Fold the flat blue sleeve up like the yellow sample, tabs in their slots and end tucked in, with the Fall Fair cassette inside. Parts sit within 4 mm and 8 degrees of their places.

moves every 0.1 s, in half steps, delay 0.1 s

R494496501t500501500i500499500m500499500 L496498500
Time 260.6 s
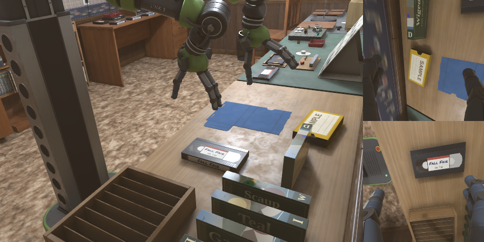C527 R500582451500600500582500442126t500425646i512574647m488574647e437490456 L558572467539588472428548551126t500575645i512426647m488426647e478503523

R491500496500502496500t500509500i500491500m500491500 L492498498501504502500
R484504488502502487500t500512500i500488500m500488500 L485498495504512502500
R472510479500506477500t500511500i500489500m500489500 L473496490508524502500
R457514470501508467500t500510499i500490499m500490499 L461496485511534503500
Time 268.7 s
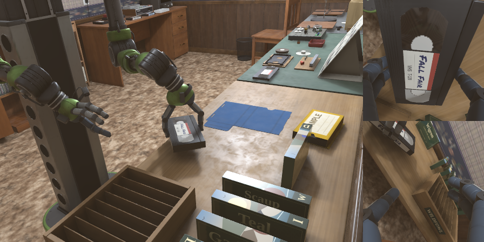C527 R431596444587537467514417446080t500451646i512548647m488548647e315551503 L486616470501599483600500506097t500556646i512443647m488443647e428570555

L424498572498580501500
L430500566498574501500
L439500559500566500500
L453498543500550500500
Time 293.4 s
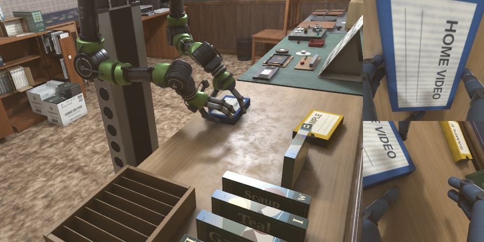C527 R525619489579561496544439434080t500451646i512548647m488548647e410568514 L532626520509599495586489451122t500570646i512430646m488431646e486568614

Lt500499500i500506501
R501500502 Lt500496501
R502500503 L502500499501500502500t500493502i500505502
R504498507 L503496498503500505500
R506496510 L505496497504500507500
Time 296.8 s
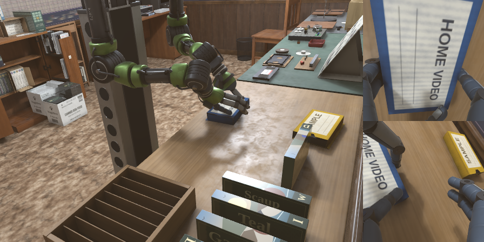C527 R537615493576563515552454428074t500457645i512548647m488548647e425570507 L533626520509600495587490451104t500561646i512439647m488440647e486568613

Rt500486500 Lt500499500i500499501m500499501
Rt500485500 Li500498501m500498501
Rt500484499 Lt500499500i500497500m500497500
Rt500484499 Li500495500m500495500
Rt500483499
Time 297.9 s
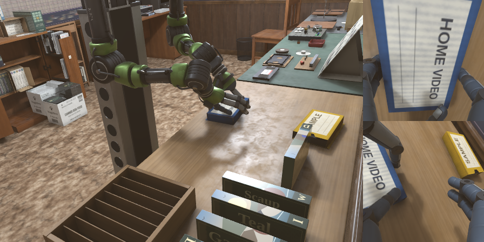C527 R537615493577563515551454428077t500453646i512548647m488548647e426570507 L533626520509599495586489451118t500562645i512428646m488427646e486568613

Rt500481498 Li500501500m500509503
Rt500480498 Li500506502m500511503
Lt500499500i500503501m500504502
L503498501t500500501i500498499m500498499
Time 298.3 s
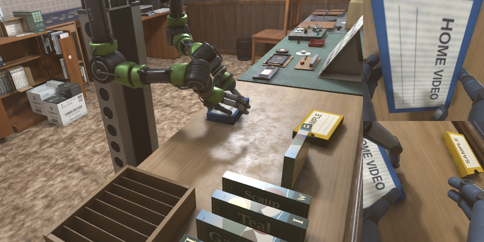C527 R537615492577563514551454428078t500453646i512548647m488548647e426570507 L533627520510599495586489451120t500563645i512424644m488427645e486568613

Rt500479497 L503484501t500501500i500494497m500495499
L504462500t500503500i500493497m500494499
R497514506 L506438506t500504500i500493497m500494499
R496504505t500479497 L510420513t500515498i500490494m500495498
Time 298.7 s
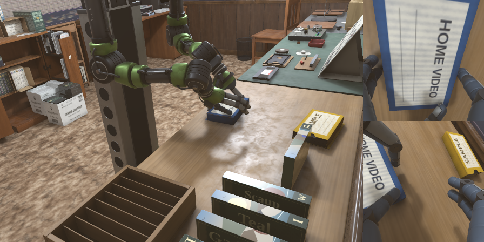C527 R538615492577563514551454428078t500452646i512548647m488548647e426570507 L533624520510599495586489451125t500564645i512421642m488423644e486568613

R490490503 L516412528i500493496m500499500
R480472498 L521410541i500497498m500501500
R462454487 L521420543i500501501m500503501
R447436473t500497499 L516434539i500504503
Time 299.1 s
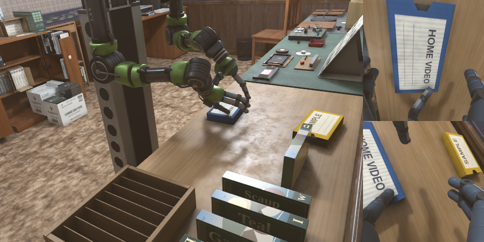C527 R537613492576563514552454428092t500438644i512548647m488548647e425570508 L536611523510599494586488451126t500578643i512413638m488420643e485568615

R432426463t500513502 L511456526i500506504m500501501
R427426459500500500500t500517503 Li500507505
R434434462t500515502 Li500506504
R446448471
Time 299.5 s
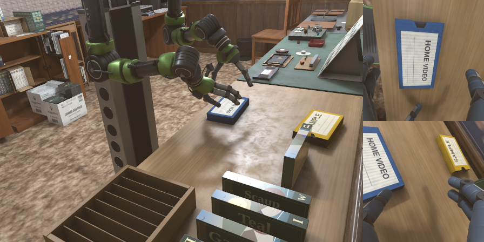C527 R527602487577563513551453428088t500443645i512548647m488548647e420570511 L538602528510599494586488451126t500579643i512418642m488422644e482567617

R464464482t500504500
L498500501
hold
R497498499
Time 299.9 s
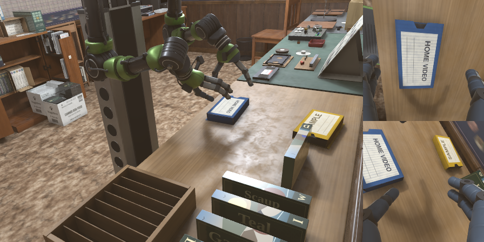C527 R520595483577563513551453428080t500451645i512548647m488548647e419569513 L538602528510599494586489451126t500579643i512422644m488422645e482567617

hold
hold
hold
R498500501
L498498501
L497498502
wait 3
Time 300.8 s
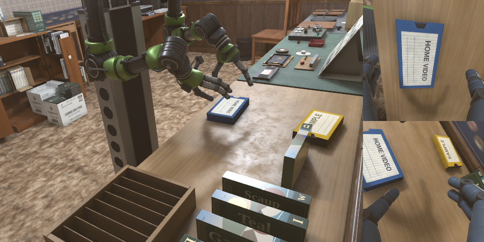C527 R520595483577563513551453428080t500451645i512548647m488548647e419569513 L538602528510599494586489451126t500579643i512422644m488422645e482567617

hold
hold
hold
hold
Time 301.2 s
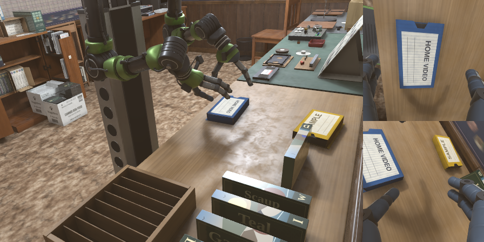C527 R520595483576563513551453428080t500451645i512548647m488548647e419569513 L538602528510599494586489451126t500579643i512422644m488422645e482567617

hold
hold
hold
hold
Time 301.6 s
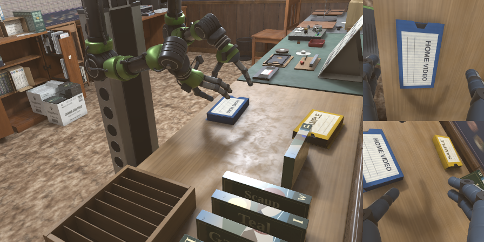C527 R520595483576563513551453428080t500451645i512548647m488548647e419569513 L538602528510599494586489451126t500579643i512422644m488422645e482567617

done
